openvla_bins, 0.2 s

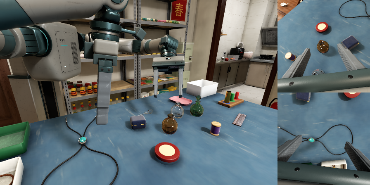R -100 36 377, -13 95 29, 26 32 -91, 128. L 110 4 535, -11 88 -46, -97 0 24, 81. Camera 299, 0 -94 -33

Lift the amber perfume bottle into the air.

128 128 128 128 111 122 255 129 143 117 121 109 132 161
